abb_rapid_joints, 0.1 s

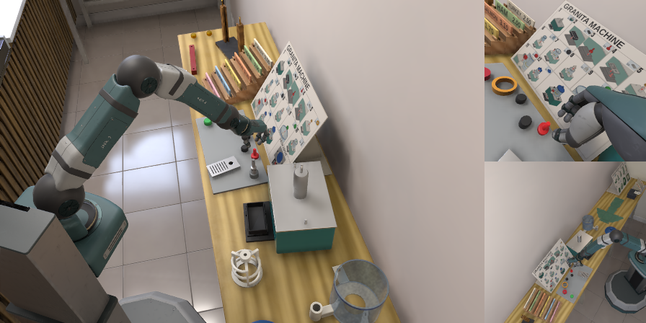R joints 31 48 97 -2 13, 607 -307 901, 8 11 -99, 74 -67 -2, 23, tips 15 28 124, 24 66 126, 6 66 125. Torso joints 692. Base. Camera -386 -654 1954, 63 25 -74, 31 -95 -6
MoveAbsJ [31.3,47.7,97.2,-1.7,13.2], vmax, fine, tool0;
g_MoveTo 23.0;
Set_thumb [14.9,27.9,124.5];
Set_index [24.0,65.9,125.6];
Set_middle [6.2,65.9,125.0];
Set_torso [692.2];
Set_base [0.0,0.0,0.0];

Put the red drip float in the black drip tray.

MoveAbsJ [30.8,51.1,96.5,-7.1,23.8], vmax, fine, tool0;
g_MoveTo 23.3;
Set_thumb [15.0,27.3,124.5];
Set_index [24.0,65.4,125.6];
Set_middle [6.2,66.2,125.8];
